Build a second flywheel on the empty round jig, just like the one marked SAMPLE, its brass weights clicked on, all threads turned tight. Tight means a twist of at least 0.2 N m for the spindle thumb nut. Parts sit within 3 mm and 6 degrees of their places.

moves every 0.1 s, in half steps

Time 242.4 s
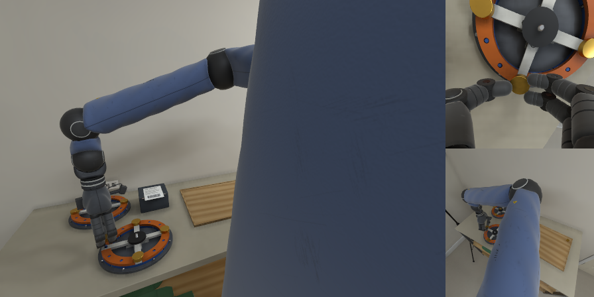C516 R406612382500600500564500423019t500477659i515520660m485518660e501485414

R500514496
hold
R503498499500500500500
hold
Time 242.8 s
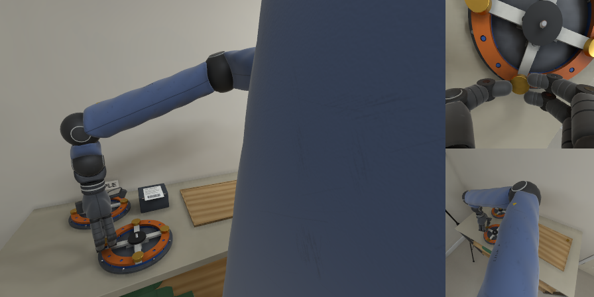C516 R406614381500600500564500423019t500477659i515520660m485518660e501486414

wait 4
R501498498
R503498499
hold
hold
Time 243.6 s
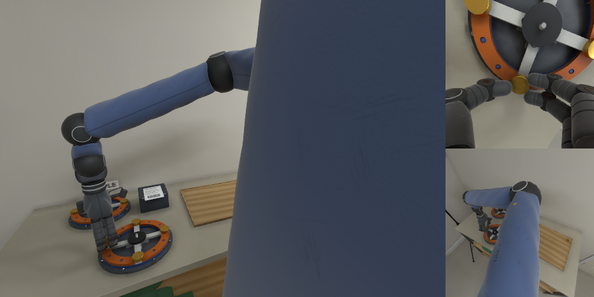C516 R407614382500600500564500423019t500477659i515520660m485518660e501486414

hold
R500498496
R500498496503500499500
R500502496
R500504496
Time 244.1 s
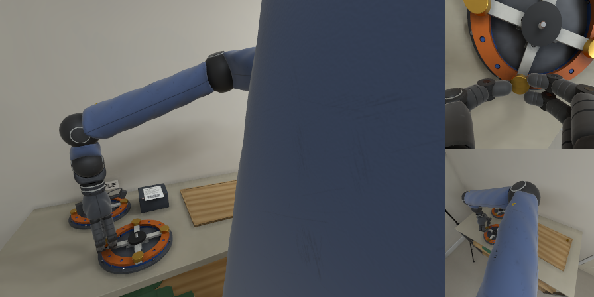C516 R406614381500600501564500423019t500477659i515520660m485518660e500486414

R499508497
R501508498
R501506498i500491495
hold
